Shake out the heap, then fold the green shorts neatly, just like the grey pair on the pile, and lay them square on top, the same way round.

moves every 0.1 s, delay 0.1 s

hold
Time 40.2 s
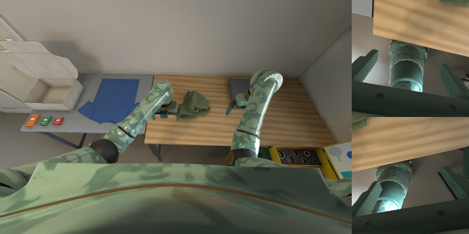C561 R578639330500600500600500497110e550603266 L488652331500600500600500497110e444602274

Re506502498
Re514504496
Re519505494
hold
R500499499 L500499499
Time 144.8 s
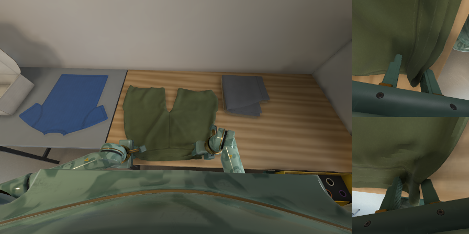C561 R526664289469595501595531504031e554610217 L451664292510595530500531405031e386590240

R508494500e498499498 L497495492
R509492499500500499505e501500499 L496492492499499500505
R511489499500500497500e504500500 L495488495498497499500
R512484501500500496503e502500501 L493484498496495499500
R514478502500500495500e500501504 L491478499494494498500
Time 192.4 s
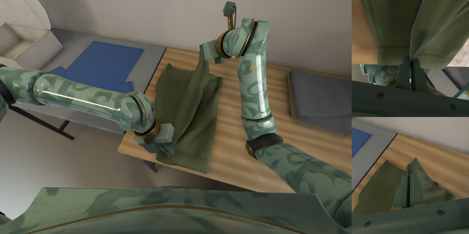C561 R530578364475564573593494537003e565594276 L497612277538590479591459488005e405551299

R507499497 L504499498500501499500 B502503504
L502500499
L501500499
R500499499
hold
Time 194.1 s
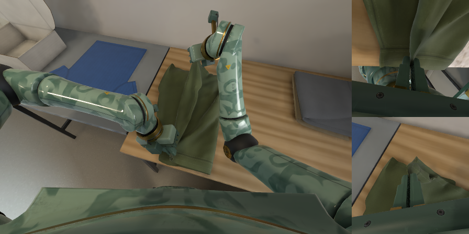C561 R518589368479572566595500530003e545593276 L498613277539590479590458487005e405553299

R477521506494503501500e485493503 L498501499
R477521506494504500500e488492504 L498502500
R478522506494505500500e487492504 L498502500500499499500
R479522505494505501500e485492503 L498501500
R480522504495504500500 L498501499500500499500
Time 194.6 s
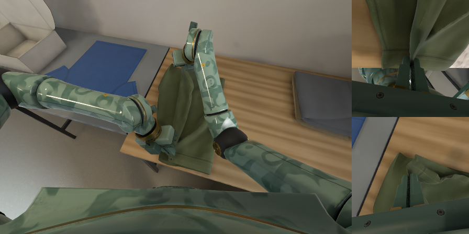C561 R506601372484579559597504522003e537588278 L497614277540589480590457488005e403554297

R482520505495504500500 L499501499
R484519504496504500500 L499501499500500499500
R486519503496503500500 L498501500
R488516502497503500500 L498501500501500499500
R490513501497503501500
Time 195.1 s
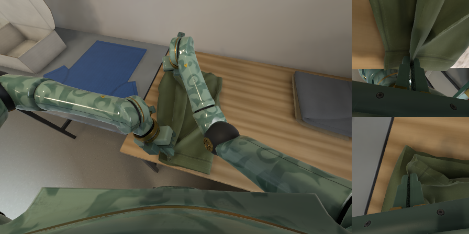C561 R498611374487583554599505516003e531584279 L496615277541589480589456488005e402554296

R495507500
hold
hold
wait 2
R498502501500500501500 L499502499500500501500
R496504502500499502510 L499503499500500502510
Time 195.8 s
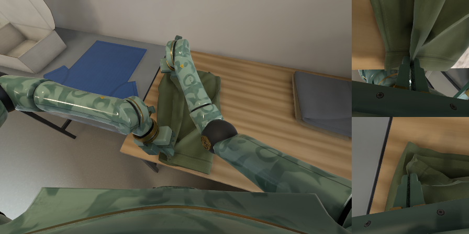C561 R496614375488584552599506514003e529582280 L496615277541589480589456488005e402555296

R495503502500498502505 L498503500501500503504
R497501501501499502500 L498502500501500503506
R498500500501499502494 L498500500501500502500
R498500500501498501514 L498499500501500502507
R498499500500498501500 L497499500501501503500
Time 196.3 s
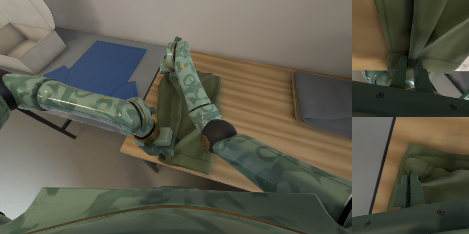C561 R494615375484583553598509516004e528582280 L495617277537591482591460487020e403554297

R497499500500498501508 L497500500500501503503
R496498501501498502500e503500501 L495500501500500504500
R494499501502497502500 L493500501501500504500
R491499502502496502500 L490500502502500505500
R488500502502495503500 L488500502502501506500
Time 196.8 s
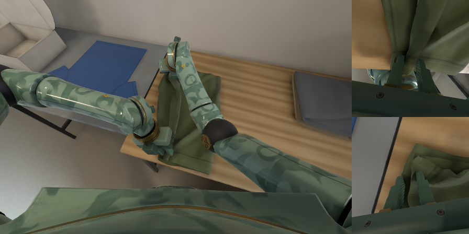C561 R492615376479582553597511521023e529582280 L492617278531593483593466486022e404551299

R486499503503494503500e501497503 L486500503502501506500
R487499504503494503500e503497504 L486500503501500506500
R486498504503494503500e501497504 L486500503501500505500
R485497504504494503500e500497503 L486499503501501504500
R488496503504494502500 L486498504502501504500
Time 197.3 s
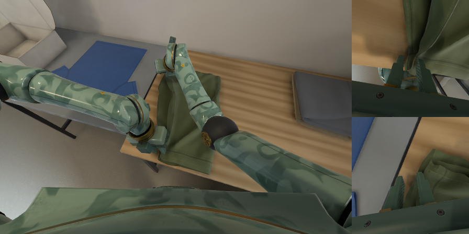C561 R485615378470579554594515531023e529580282 L485617280522596485596475485022e403548299

R493495501503495501500 L487496504502501503500
R498492498502498500500 L488493504502502502500
R501488496502500499500 L490490505502503500500
R504482494501501498500 L491484508502504499500
R507478492500502497500 L492480509502504500500
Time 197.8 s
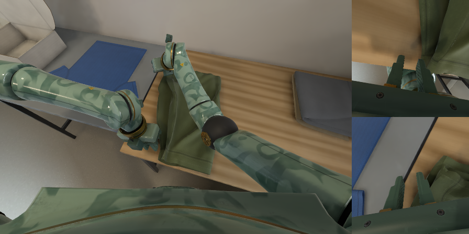C561 R482611378466575556592513537023e529581281 L478613283518598488596479480022e397542296

R510474490500502497500e506506499 L493476510502503500500
R511473489501501497500e508506500 L494476510502503499500
R508482492 L496484507
L499494502500501500500
hold
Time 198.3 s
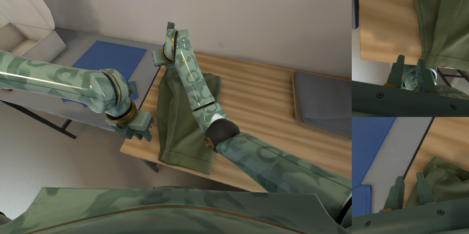C561 R487599374471576558593509535023e531583281 L475603287519598490594479474022e394535295

hold
B500499499
B498494489
B493486472
R503499499 B489477455
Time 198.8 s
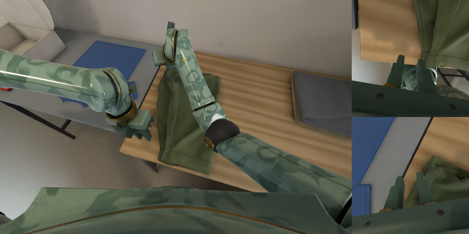C561 R487600374471576558593509535023e532583280 L475603287519598489594479474022e395535294

B487472445
B487473447
B489478456
B494487475
hold
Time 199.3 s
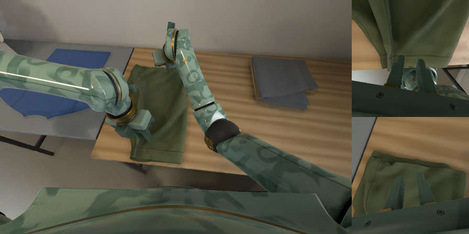C561 R486599374471576558593509535023e531583280 L475603287518598489594479474022e394535295

hold
hold
hold
hold
hold
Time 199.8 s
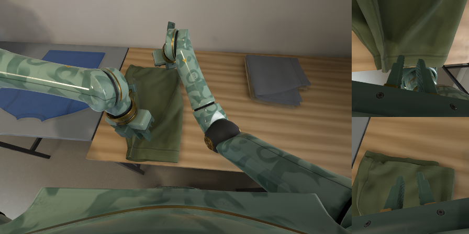C561 R487600374471576558593509535023e531583280 L475603287519598489594479474022e394535295

hold
R507498496499497498500 L500498509502507500507
R515497493499494495503 L501496519504514500514
R518497493499493494500 L501495524505517500500
R517498493499493494500 L501496524506517501507
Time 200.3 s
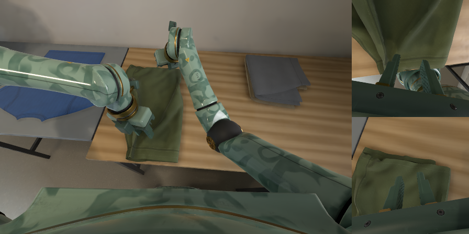C561 R490599372471578556592506539026e534584281 L475603291518598490591480465036e394535295

R516497493498493494500 L501497523506517501500
R516498492498493494500 L501498522505517500507
R516498492498493494500 L501499522505517500500
R515499492498493494504 L501499521506517500508
R514499493499493494500 L501499521506517500500
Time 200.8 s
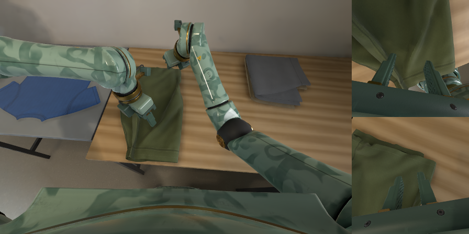C561 R499598368473583549586497552026e543585283 L476601305515599495573486434059e397535297

R514499493499493494500e509501502 L500499521505516500506
R513499492499493493500e508500502 L500500520505515501500
R512500493499493492505e507500502 L500501519504515501505
R512500493499493492500e505500501 L501502520504514501500
R511501493499493492500e503500501 L501504520504513502506
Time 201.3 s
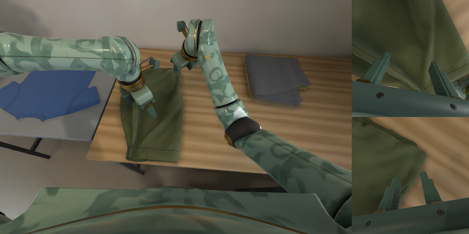C561 R505598365477586545578488561035e547586284 L476602315513599499553492416069e399536298

R511501492499492492500e506500502 L500505520504513502500
R511501492499492491505e506500502 L500507519503513501506
R511500493499492491500e504500501 L500508518503513501500
R509500492499492492503e503500500 L500509518503513502505
R510500492499493492500 L500509516504513502500
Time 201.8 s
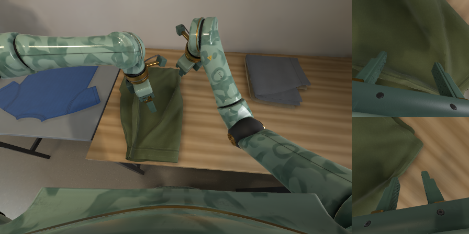C561 R511598361485590541566478572040e549586284 L476605325511599501531498405081e403540300

R511501492499493491504 L500509514504513501503
R510501491499491491500 L499510512503511501500
R510501489498489491504 L497512510502510501500
R511502487497487491500 L492514509501508501500
R512502487497486490503 L487515509501506500500
